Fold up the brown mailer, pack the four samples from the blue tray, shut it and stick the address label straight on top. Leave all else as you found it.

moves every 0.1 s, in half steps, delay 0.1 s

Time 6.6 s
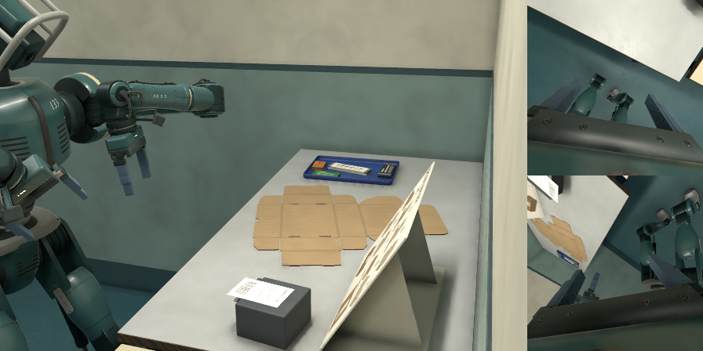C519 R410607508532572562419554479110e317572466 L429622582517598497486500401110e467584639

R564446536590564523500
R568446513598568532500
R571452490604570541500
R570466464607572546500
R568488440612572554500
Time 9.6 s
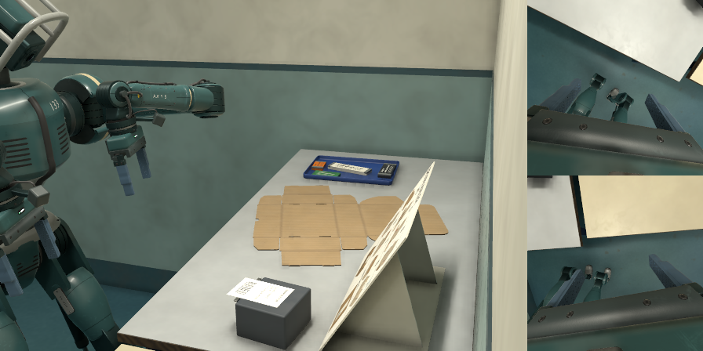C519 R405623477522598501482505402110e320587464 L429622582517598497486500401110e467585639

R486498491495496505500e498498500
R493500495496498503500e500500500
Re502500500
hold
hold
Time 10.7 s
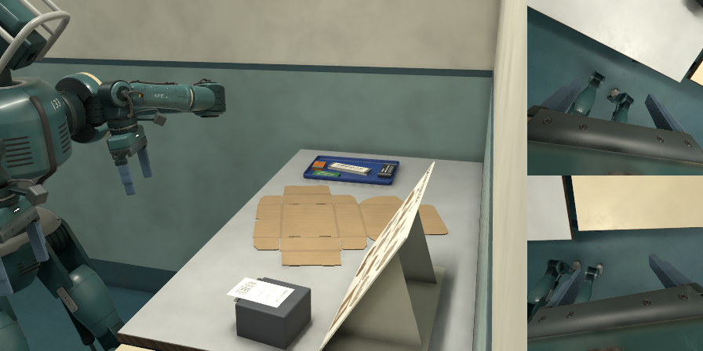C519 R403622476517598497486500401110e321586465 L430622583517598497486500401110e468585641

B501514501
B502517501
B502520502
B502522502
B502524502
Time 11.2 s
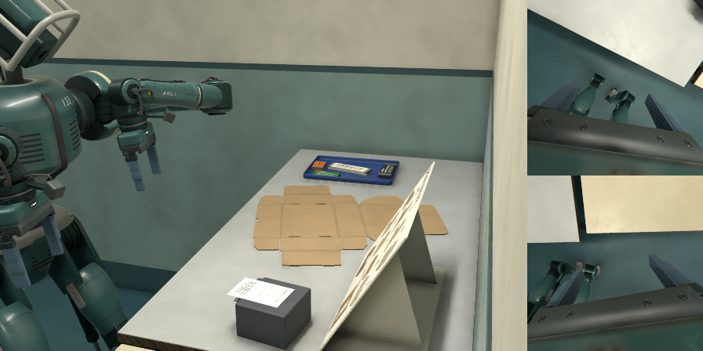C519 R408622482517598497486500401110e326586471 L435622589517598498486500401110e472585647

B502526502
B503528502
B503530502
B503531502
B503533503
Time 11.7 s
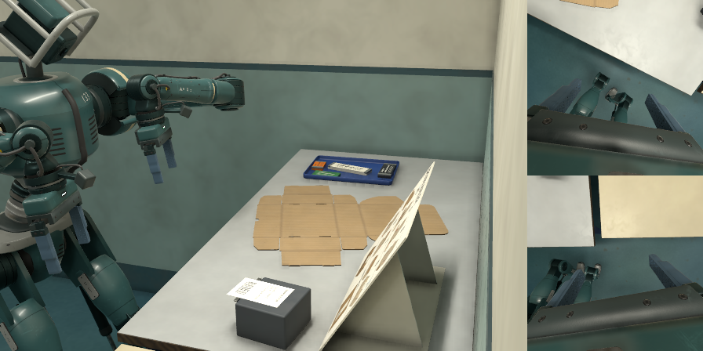C519 R417622494517598497487500401110e335586482 L443622601517598498487500401110e480585659

B503535503
B503537503
B503538503
B504539503
B504540503
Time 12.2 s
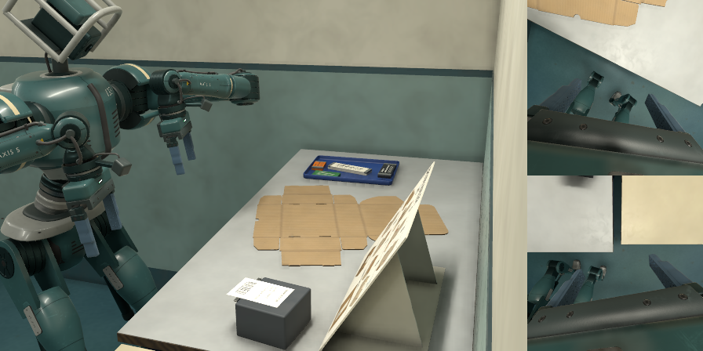C519 R429622509517598497488500401110e348586497 L454622617517598498488500401110e491585676

B504540503
B503541504
B504542504
B504542503
B504542503
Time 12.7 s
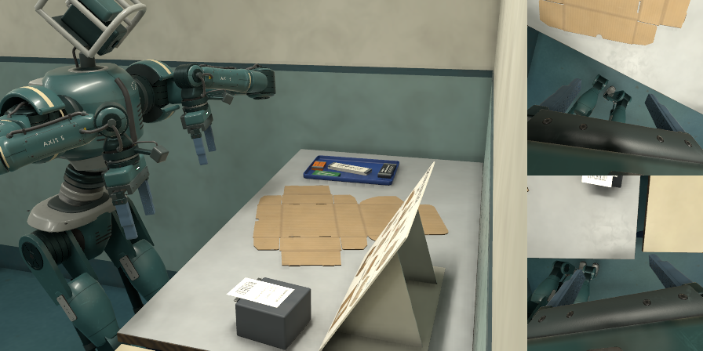C519 R443622527517598498489500401110e362586514 L467622635517598498489500401110e503585694

B503542503
B504542504
B504542504
B504541503
B503540503
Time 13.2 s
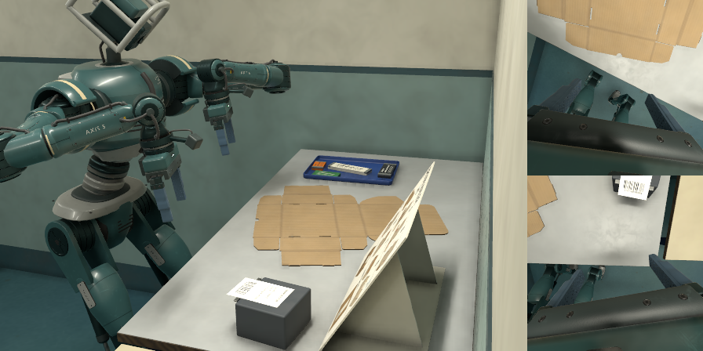C519 R458622546517598498490500400110e376586532 L480622654517598498491500400110e515585714

B503539503
B504539503
B504537503
B503536503
B503535503
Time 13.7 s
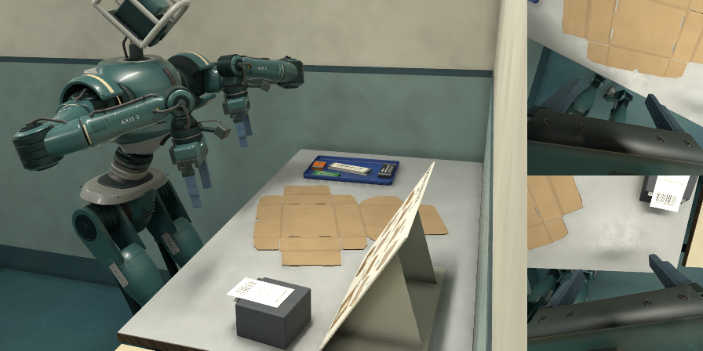C519 R470622564517598498491500400110e389586548 L491622672517598498492500400110e526585732

B503533503
B503531502
B503529502
B503527502
B502525502
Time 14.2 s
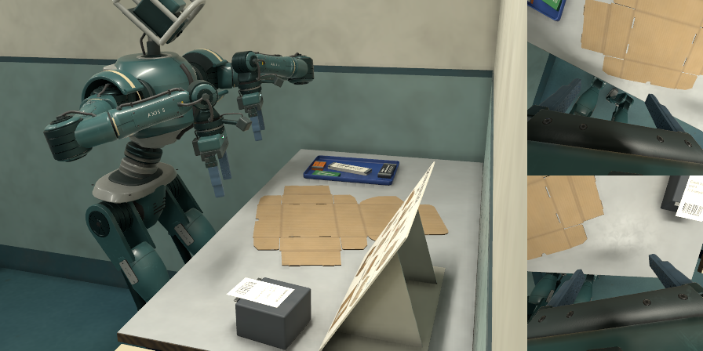C519 R481622578517598498492500400110e400586562 L501622687517598498493500400110e535585747

B502523502
B502521502
B502518502
B501516501
B501513501
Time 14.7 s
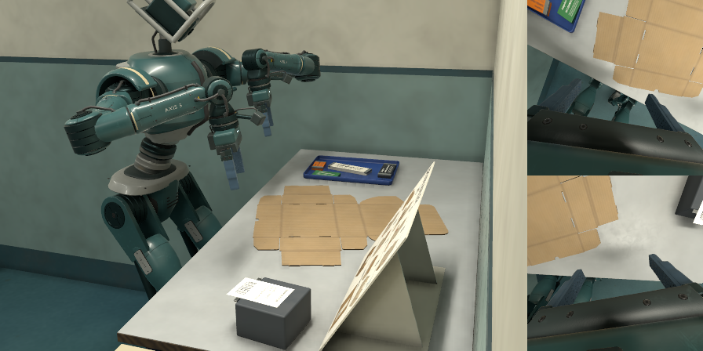C519 R488622589517598498493500400110e407586572 L507622697517598499493500400110e541585758

B501511501
B501508501
B500506500
hold
hold
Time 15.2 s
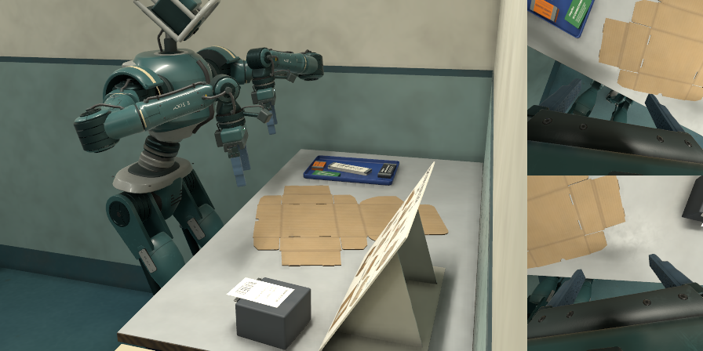C519 R491622593517598498493500400110e410586576 L510622702517598499494500400110e543585763

hold
hold
hold
R506522501500500500460 L500522500500500500460e499498504
R513544502500500500460 L498544498500500500460e500498510
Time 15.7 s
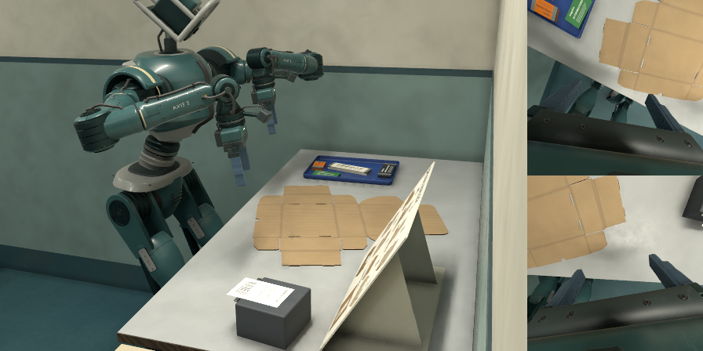C519 R491622593517598498493500400110e410586577 L510622702517598499494500400110e543585763

R515556505500498500460 L497556496500500500460e499496506
R515556505 L497556496500500500460e501500506
R515556503500500500460 L500554498500500500460e500512502
R515554503500500500460e506508499 L500554498500498500460e500524500
R515554503500500500460e513518502 L498556498500498500460
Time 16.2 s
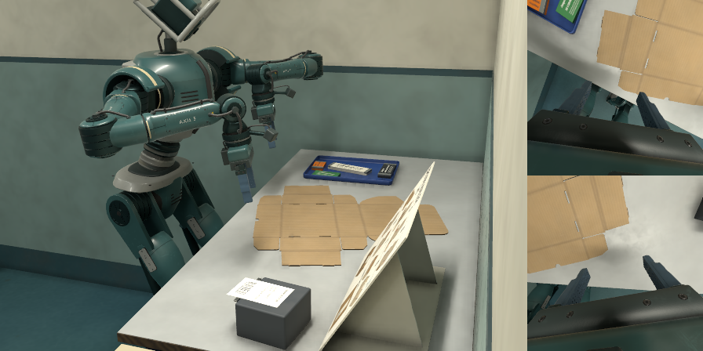C519 R495635594517599498494500400087e412590577 L510635702518598499494500400073e543585764

R515554503500500500460e513522502 L498556498500500500460
R515554503502498500460 L497554496498500500460
R515556503500498500460 L498556498500500500460
R515554503500500500460 L500556498500500500463
R515554503500500498460 L500556498
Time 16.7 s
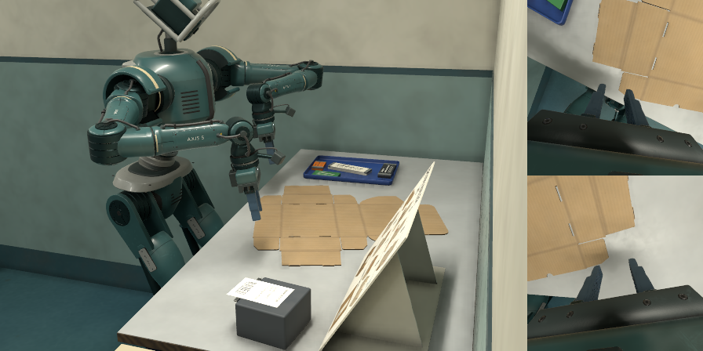C519 R499651595517599499495500400037e417596577 L509651701517598499494500400024e543595763

R515554503500500498467 L497554496
R513558504 L497556496
R511568502500500500500 L500570498
R507578503 L500580500
R504570501 L500570500500498500500
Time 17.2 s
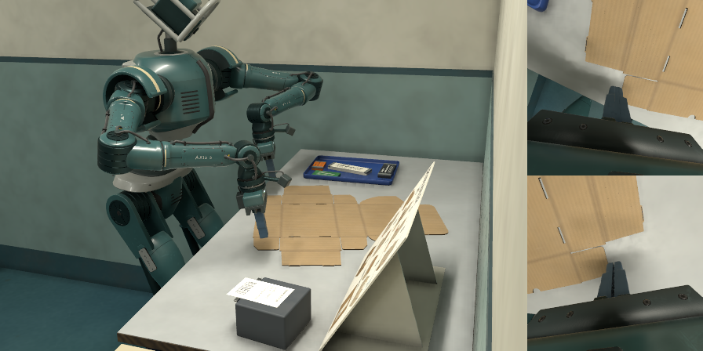C519 R502665596517598499494500400000e420601578 L509666700517598499494500400000e542603763

R502552500 L500548500
R500526500 L500524500
hold
hold
R505508505 L499508494
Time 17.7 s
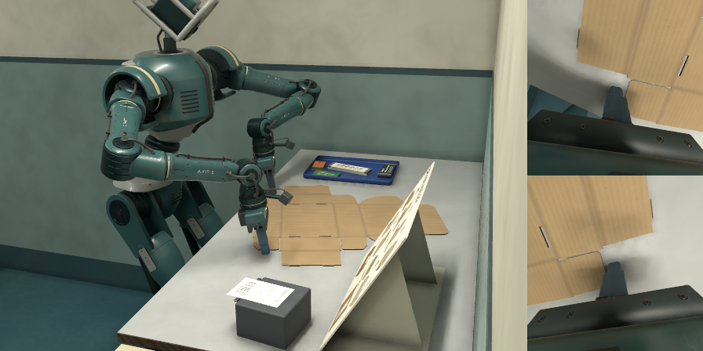C519 R503675596518598499494500400000e421605579 L509675700518598499495500400000e540608763

R512502510 L500504488
R513502516502498500500 L499502482
R510500518 L500502478
hold
R500498508e504492499 L503500493498502500500
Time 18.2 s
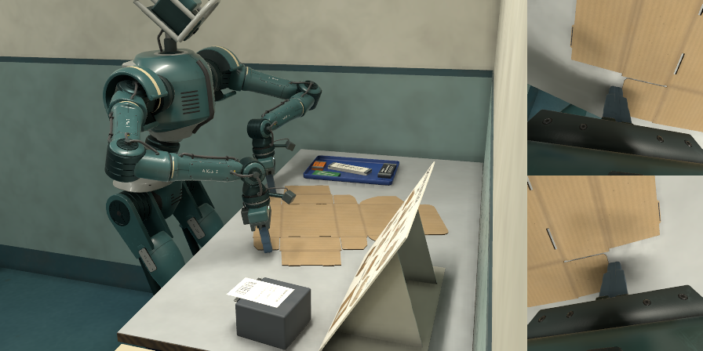C519 R505675598517598499495500400000e423605579 L508675698517598500495501400000e540609760

R493498516502508500500 L516500497498508500500
R487498525502514500500 L531500502498512498500
R482500534502516500500 L540500508496516499500
R481500538502516500500 L545500510496516499500
R481500540504516501500 L544500508498516498500
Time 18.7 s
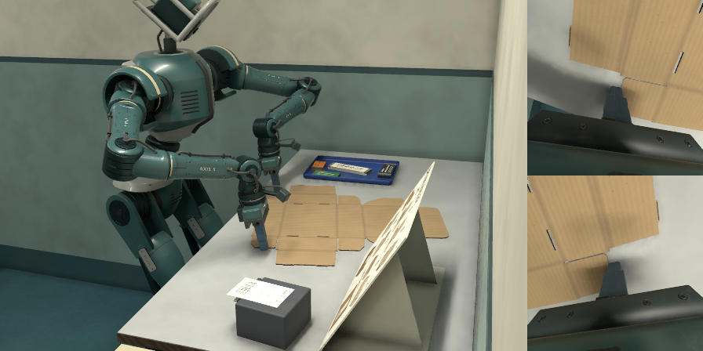C519 R501674602517598495483498401000e422605579 L515675701516599498484501401000e540605767

R481500540506516501500 L544500506498518498500
R483500540506514499500 L542500504496518499500
R484500542504514499500 L544500506496518499500
R484498542504516499500 L544500506495518497500
R484498542504516499500 L544500506496518499500
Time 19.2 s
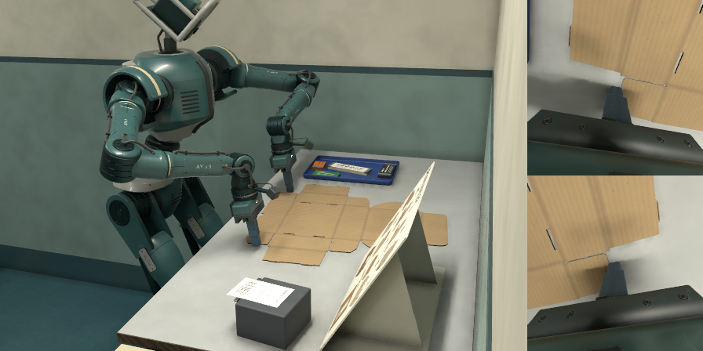C519 R496675608517598493470498404000e421605579 L524675704516599496471501404000e540602773

R483498540506516499500 L540500505498518498500
R485500538506516499500 L538500505498516498500
R491500526 L525500501498510498500
R497502515
L501492496
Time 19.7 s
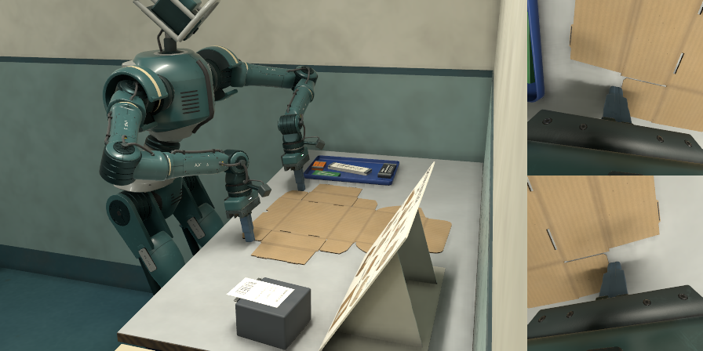C519 R493675614516598492459499409000e420607580 L532675706516599494460501408000e539599779

L499480494494502501500
L497470493485504505500
L496468489474506511500
L495468487466506515500
L493470483464508515500
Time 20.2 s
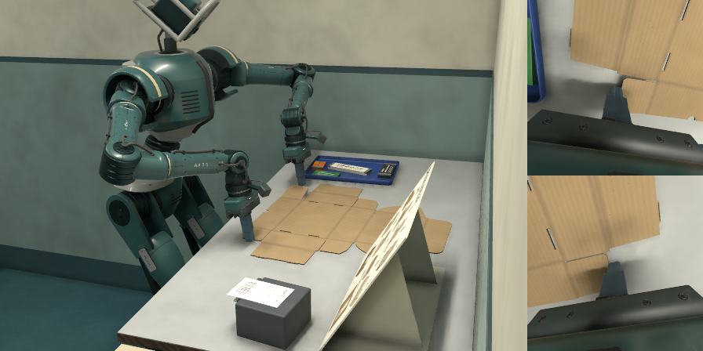C519 R493675614516598492459500409000e420607580 L532670705510598482458488410000e537598785

L490472482462508515500
L490474478462508515500
L487478474462508515500e478492535
L486482470464506515500e483498526
L483492467474504511500
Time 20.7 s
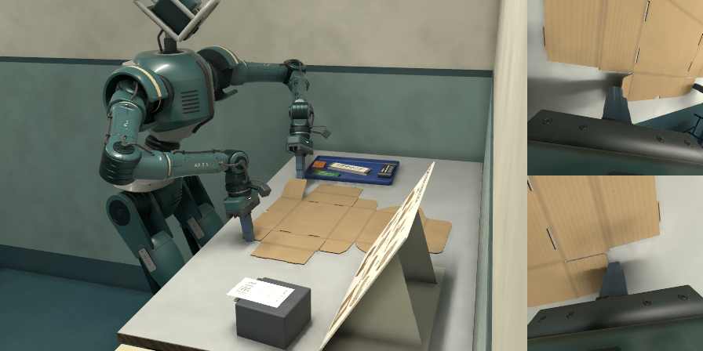C519 R493675614516598492459500409000e420607580 L530664700496588453456456422000e530596798

L482504461485502507500
L479510453498502500500
L480504449507498497500
R501500504500500500500 L476506450515496493500
L478514449519496492500
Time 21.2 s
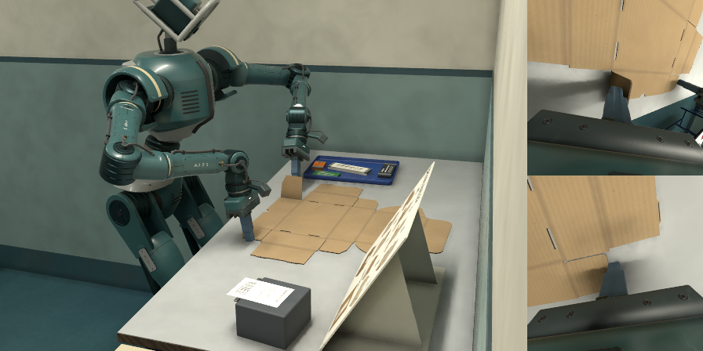C519 R493675615516598492459500409000e420607580 L524664688494586450457453423000e535600789

L481524455517498493500
L484532460515498493500e524514422
L486536470511498496500
L490532478509498496500
L494526489
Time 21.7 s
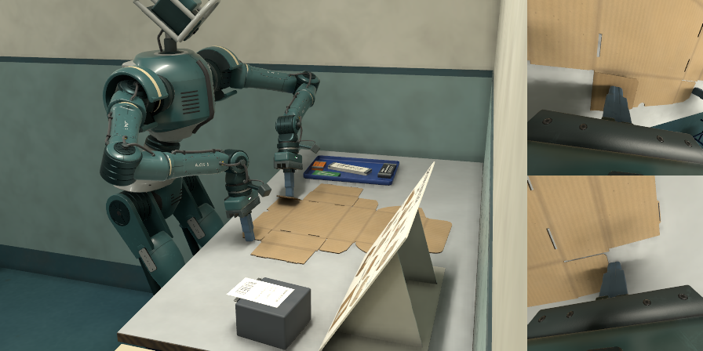C519 R493675615516598493459500409000e421607580 L520671680500592461456465417000e540603773

L497520496
L500514500
hold
hold
R503502504
R505500507
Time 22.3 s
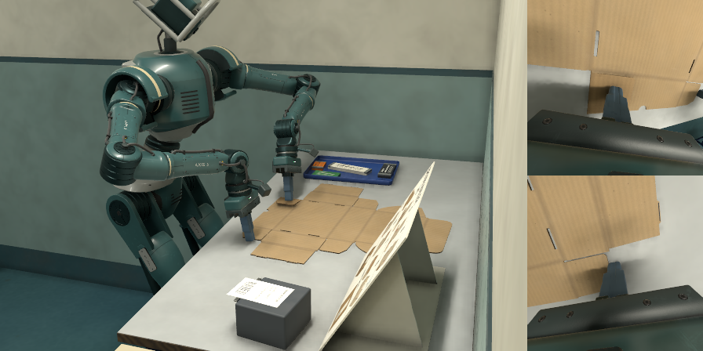C519 R493675615516598492459500409000e421607580 L520673679501592462456466417000e540605770

R505490507
R503478507504500499500
R504472509515498495500
R506472511526494489500
R507472515534492485500
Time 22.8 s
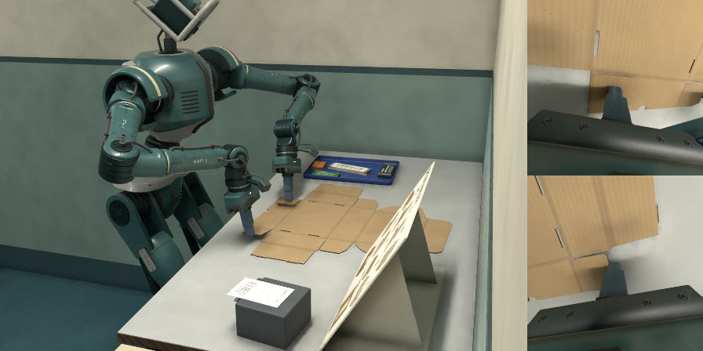C519 R493671616518598498460505409000e420606579 L520673679501592462456466417000e540605770

R507472517536492485500
R508476521536494485500
R509478523536494485500
R511482526538492485500
R512488530536492485500
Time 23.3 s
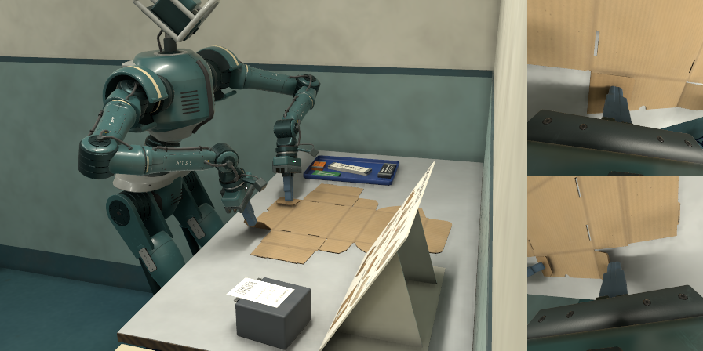C519 R495663620530591529469538413000e409602578 L520673679501592462456466417000e540605770

R513498534526496489500
R516506540515498495500e512506500
R520514549502500502500
R523506546491502504500
R522508551485502505500
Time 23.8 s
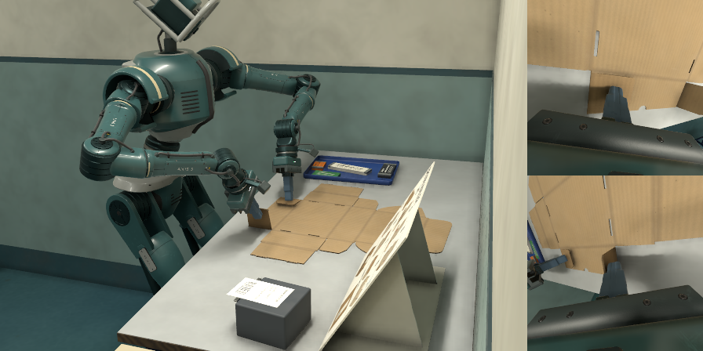C519 R499663629535584542473551418000e409604579 L520673679501592462456466417000e540605770

R524514548481504508500
R521526545483504507500
R517534537485504507500
R512538528489502506500
R510534520491502504500
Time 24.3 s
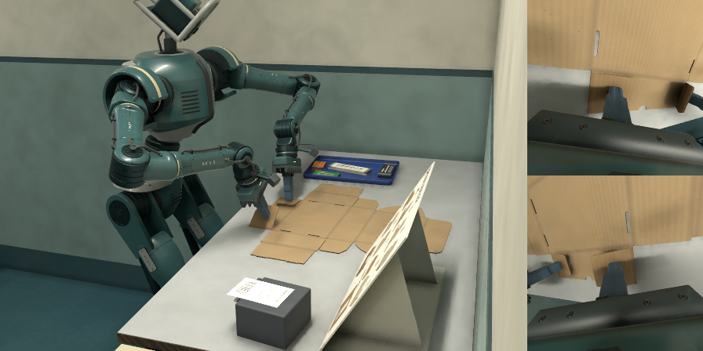C519 R504669641530591528468537413000e425610581 L520673679501592462456466417000e540605770

R506528511
R503520506
hold
hold
R499480494 L506482511
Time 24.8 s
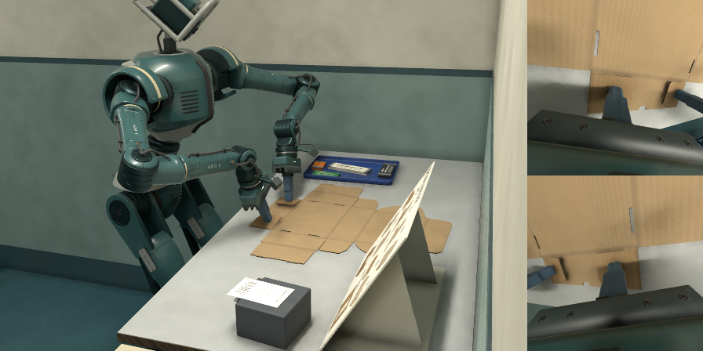C519 R505673643530592524467534412000e429613583 L520673679501592462456466417000e540605770

R495450485498500502500 L513452524502500500500
R486434462491502504500 L521434543509498496500
R479440443483504507500e482452483 L528440558517498493500
R488464419476506511500 L551464563526496489500
R506486405472506514500 L575486559530494488500e501464514
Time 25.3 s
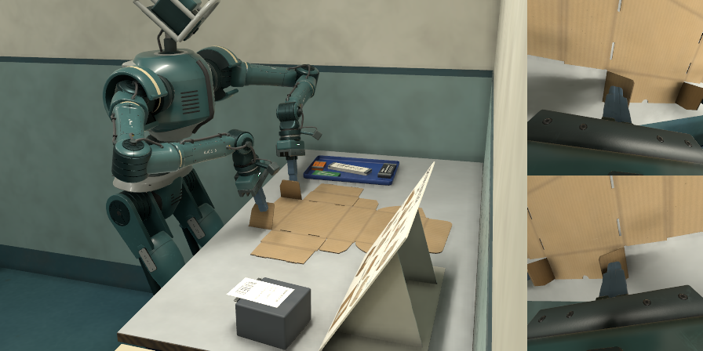C519 R502660631525596513463522410000e426604580 L527661690506596472456478413000e540595778

R533502406476504513500 L591500539524494489500e502476502
R555506416483502507500 L599504517517496493500e504484491
R571510427489502504500 L602508499511498496500e508492476
R582510431491502504500 L606510488507500497500
R585512435493502503500 L607512483506500497500
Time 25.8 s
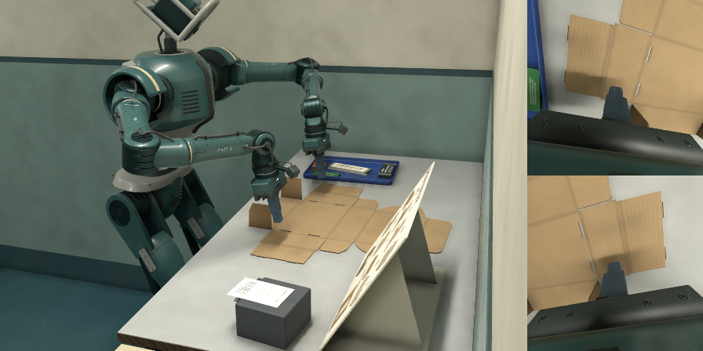C519 R514661611518598499460507409000e433602581 L549661694513598487458493410000e541592776

R587510434492502502500 L606510481506498497500
R585510433492502502500 L604510482507498497500
R583516435494500501500e566498534 L602516482507498497500
R574538449496500501500e563504539 L588540483
R562560463496500499500 L568560483502500498500
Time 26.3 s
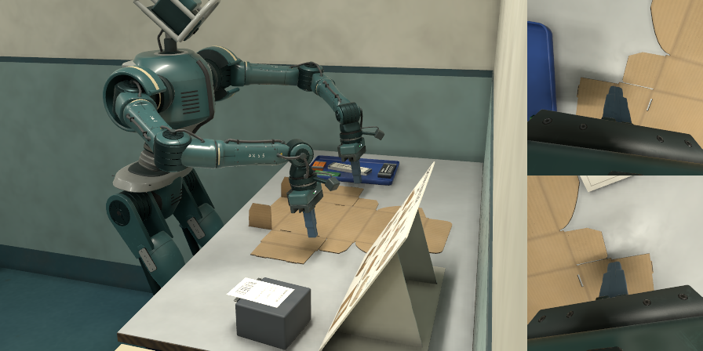C519 R535664594515599494459501409000e450603588 L577665689515599493459499409000e543593764

R535562481 L537560489
R515546493 L513544493
R502522500 L500522498
R500508502 L498508498
hold
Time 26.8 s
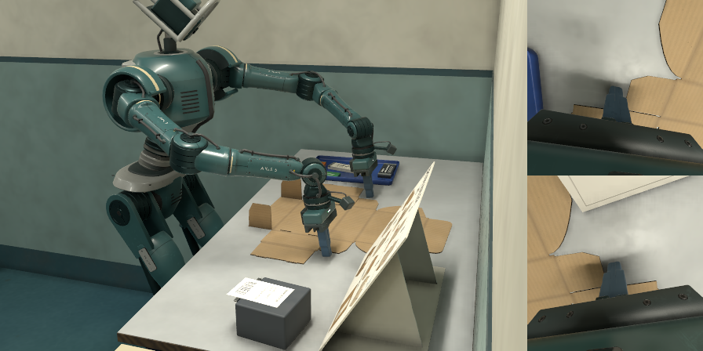C519 R541674591516598493459500409000e458607594 L583675687516598493459500409000e542600755

hold
R502504508 L497504493
R505502515 L495502485
R508502521 L492502479e500494488
R508502519 L492500481
R504502511 L493492487
